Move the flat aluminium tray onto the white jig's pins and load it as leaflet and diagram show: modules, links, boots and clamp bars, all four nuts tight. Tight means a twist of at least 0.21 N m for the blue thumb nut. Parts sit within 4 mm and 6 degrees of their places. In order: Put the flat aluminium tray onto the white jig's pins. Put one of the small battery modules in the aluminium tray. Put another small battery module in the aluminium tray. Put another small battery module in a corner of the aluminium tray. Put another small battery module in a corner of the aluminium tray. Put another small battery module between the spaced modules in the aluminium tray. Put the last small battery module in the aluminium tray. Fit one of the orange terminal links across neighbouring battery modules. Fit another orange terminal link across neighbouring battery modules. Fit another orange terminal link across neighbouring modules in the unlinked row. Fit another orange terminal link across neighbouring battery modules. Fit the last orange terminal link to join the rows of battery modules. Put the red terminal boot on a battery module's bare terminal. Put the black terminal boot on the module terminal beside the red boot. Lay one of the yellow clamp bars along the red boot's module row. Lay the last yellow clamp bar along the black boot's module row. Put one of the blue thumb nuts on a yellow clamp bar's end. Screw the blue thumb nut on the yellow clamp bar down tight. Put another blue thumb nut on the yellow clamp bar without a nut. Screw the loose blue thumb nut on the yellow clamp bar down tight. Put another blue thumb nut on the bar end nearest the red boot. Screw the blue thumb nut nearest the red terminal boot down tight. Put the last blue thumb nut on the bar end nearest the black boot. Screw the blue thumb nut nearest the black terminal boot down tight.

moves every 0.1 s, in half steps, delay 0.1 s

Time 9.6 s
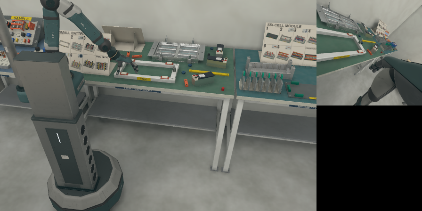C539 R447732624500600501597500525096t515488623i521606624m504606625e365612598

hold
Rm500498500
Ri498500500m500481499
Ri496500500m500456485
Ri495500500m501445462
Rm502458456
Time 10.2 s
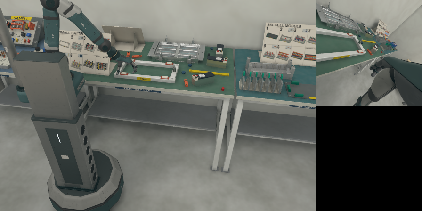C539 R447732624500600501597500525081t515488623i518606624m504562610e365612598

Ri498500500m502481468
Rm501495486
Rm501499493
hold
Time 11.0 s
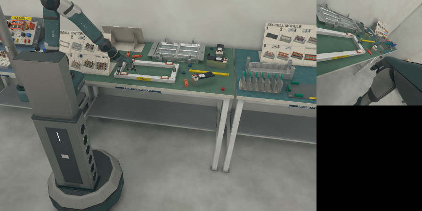C539 R449732624500600501598500522072t515488623i516605624m506543575e366612601

R501500501 B528499452
R501500499 B534498444
B538498436
B542497431
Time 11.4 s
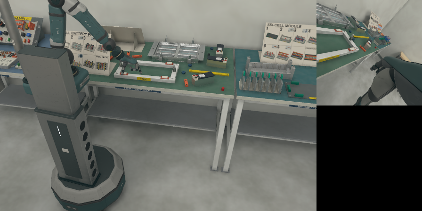C539 R457732621500600501600500505072t515488623i516605624m506543575e373612612

B544497427
B546497425
B546497425
R501500498 B545497426
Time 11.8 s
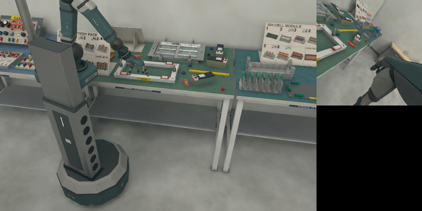C539 R469732616500600501598500482072t515488623i516605624m506543575e384612626

B542497429
B538497435
B534498444
B529498455
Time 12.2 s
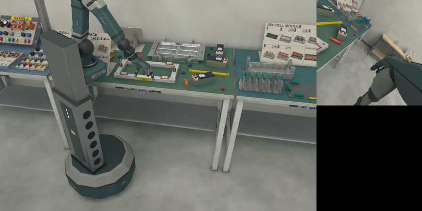C539 R476732609500600501593500464072t515488623i516605624m506543575e393612634

B523499463
R500500500 B515499475
R498500500 B508499487
B502499498
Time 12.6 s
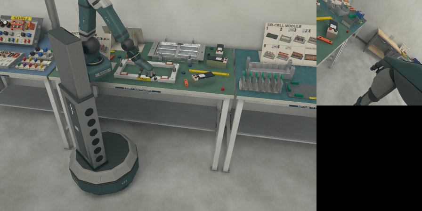C539 R480732606500600501590500456072t515488623i516605624m506543575e401612639

B500499507
B500499517
B500499526
R502500502 B500499535
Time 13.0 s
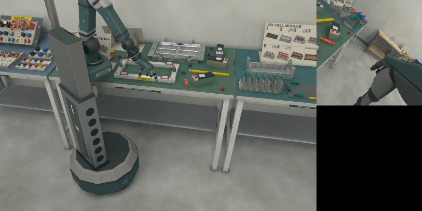C539 R481732609500600501591500459072t515488623i516605624m506543575e402612640

B500499544
B500499552
R499500502 B500499558
B500499564
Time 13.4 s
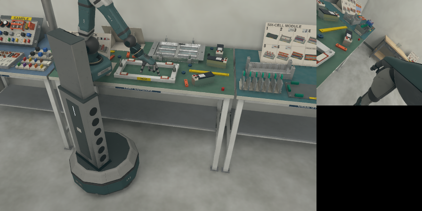C539 R484732626500600501597500474072t515488623i516605624m506543575e400612643

B500499569
B500499574
B500499577
B501499580
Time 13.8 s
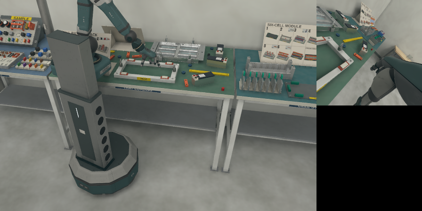C539 R483732646500600501600500493072t515488623i516605624m506543575e398612646

B501499581
B501499581
B500499580
B500499578
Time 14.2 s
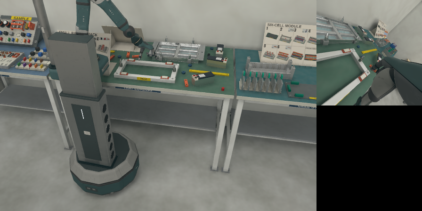C539 R477732670500600501598500518072t515488623i516605624m506543575e395612650

B501499575
B501499571
B501499566
B501499560
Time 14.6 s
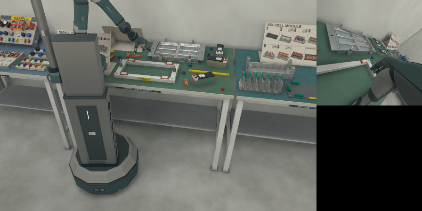C539 R465732693500600501591500541072t515488623i516605624m506543575e390612653

B501499554
B501499546
B501499538
B501499529
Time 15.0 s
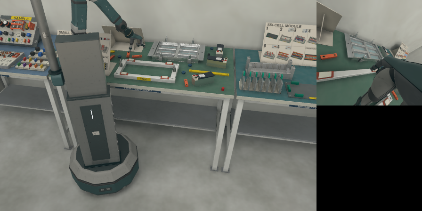C539 R457732704500600501585500553072t515488623i516605624m506543575e387612654

B501499520
R502500499 B501499511
hold
hold
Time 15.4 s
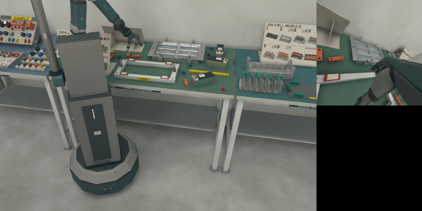C539 R453732708500600501582500557072t515488623i516605624m506543575e386612655

hold
R523506515503504501500t500510501i499490501 B500500500
R546512532507510502500t500512501i499489501
R564518547510514505500t500514501i500486501
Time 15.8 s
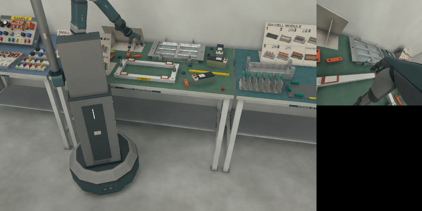C539 R458733711499600503584499554059t515496624i515597625m506543575e391613658

R575520553510516505500t500512500i500487500
R580522555512516504500t500513500i500487500
R583522557514518503500t500513500i500488500
R583522557514518503500t500512500i500489500
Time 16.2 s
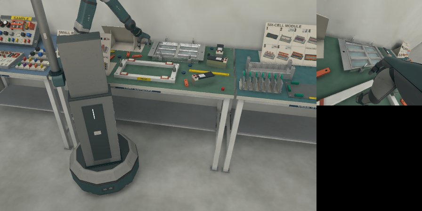C539 R473737722496599510589499545039t515509624i515583625m506543575e403617667

R581522557514516503500t500509500i500495500
R580522555514516503500t500502500i500496500
R580522555514516503500t500502500
R583522557514516503500i500497500
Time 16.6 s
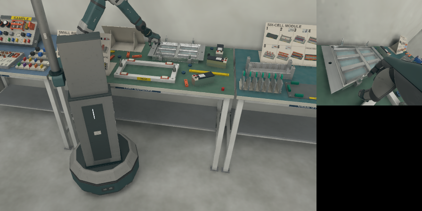C539 R493743736494597522595499532026t515518624i515575625m506543574e420629678

R583522557514516503500t501507499i501491499m500500498
R581522557514516503500t500502500i500497500m500500499
R581522557514516503500t499500500i500502500m500500501
R581522557514516503500t499498500m500500501
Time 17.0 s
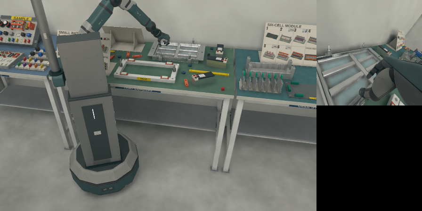C539 R510748749493595532598500520021t515521624i516571625m506543574e431642686

R580522555514516503500
R577520552514516503500t500499500
R574518549513514501500
R559514538511510500500
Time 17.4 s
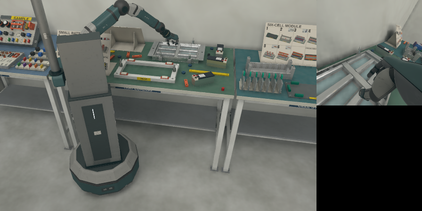C539 R527752762494591541600502509024t515520624i515574625m506543574e440658692

R540510526507508502500
R520504514
hold
hold
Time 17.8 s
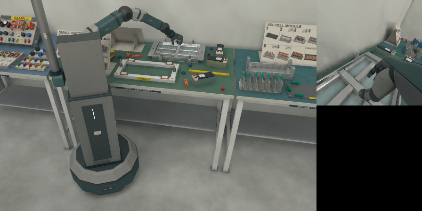C539 R532754765494590544600503506024t515520624i515574625m506543574e443665693

hold
R503522503
R507546506502500499500
R507560508
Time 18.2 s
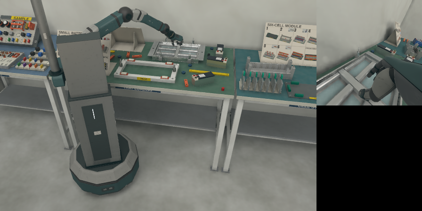C539 R533759766495590544600503506024t515520624i515574625m506543574e444669694

R507560508
R503554503
R502544499
R502532499
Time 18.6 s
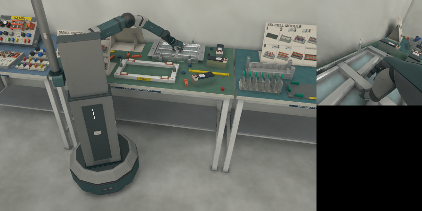C539 R534770767495589544600503506024t515520624i515574625m506543574e446678696

R500526500
R500520500
R497522499
R497522499t500505500i499497500
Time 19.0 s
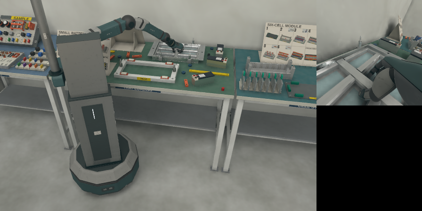C539 R535773767496589545600501505024t515519624i516573625m506543574e446681696

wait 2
Rt499505500i499497500
R496522500t499505500
hold
Rt499506499i500501500
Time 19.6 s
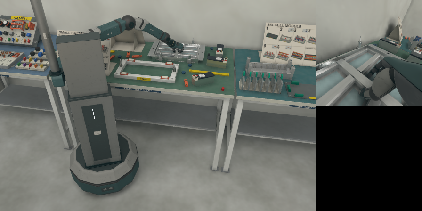C539 R535773767496589545600501506020t516522625i516572625m506543574e446681696

Rt500512497i501490498m500500499
Rt501523493i502479494m500500497
Rt501531489i503470490
Ri503477492m500500497
R500520500i503477492m500500497
Rt501529490m500500497
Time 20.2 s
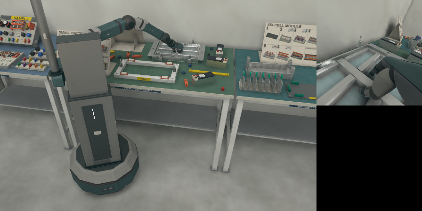C539 R534773767496589545600502505012t518527624i516565623m506543571e446681696

Rm500500497
hold
Rm500500497
hold
Rm500500497
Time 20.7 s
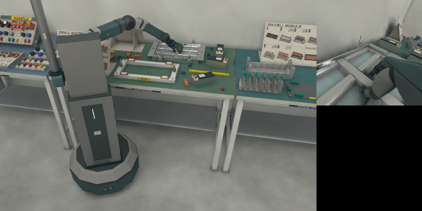C539 R534773767496589545600502506012t518527624i515564623m507543566e446681696

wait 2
Rt500515496i502488497
Rt501500500i500499500m500500501
Rt500498500i500502500
Rt500496500i500504500
hold
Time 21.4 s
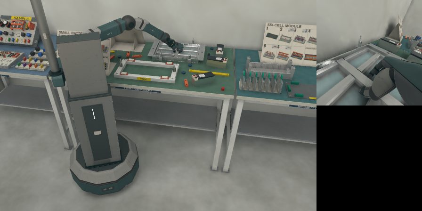C539 R534773767496589545600502505015t519524624i516565623m507543565e446681696

Ri499504501
R498522501i499505501
R497526499t498497501
R497528499i499506502
Ri499507502
Rt497508499i500499501m500500508
